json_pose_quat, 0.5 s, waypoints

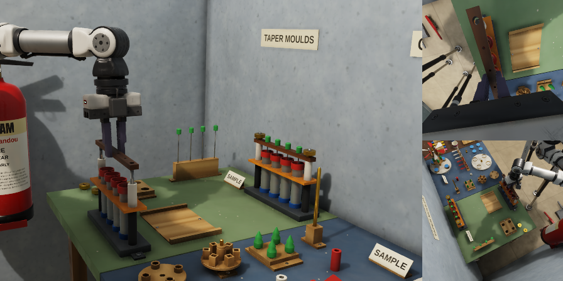R 562 -83 987, -3 -6 -100, 85 -52 1, 17. Base. Camera -181 -710 1237, 86 46 -23, 48 -88 3
{"arm": {"position": [0.562, -0.083, 0.987], "rotation": [0.020, 0.873, 0.487, -0.028], "gripper": 0.017}, "base": [0.000, 0.000, 0.000]}

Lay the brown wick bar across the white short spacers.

{"arm": {"position": [0.562, -0.083, 0.977], "gripper": 0.008}}
